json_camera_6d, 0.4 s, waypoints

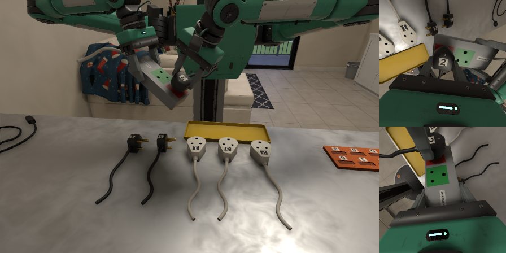R -117 -157 631, 26 90 36, -48 44 -75, 76. L -15 -135 600, -42 60 68, -76 -65 11, 49. Camera 409, -1 -87 -50
{"right": {"position": [-0.117, -0.157, 0.631], "rotation": [0.835, -0.021, -0.550, -0.485, 0.445, -0.753], "gripper": 0.076}, "left": {"position": [-0.015, -0.135, 0.600], "rotation": [-0.501, 0.467, -0.729, -0.755, -0.647, 0.105], "gripper": 0.049}}

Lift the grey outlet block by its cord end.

{"right": {"position": [-0.116, -0.159, 0.629], "rotation": [0.829, -0.044, -0.557, -0.484, 0.443, -0.755], "gripper": 0.066}, "left": {"position": [-0.017, -0.134, 0.603], "rotation": [-0.508, 0.466, -0.724, -0.752, -0.649, 0.110], "gripper": 0.082}}
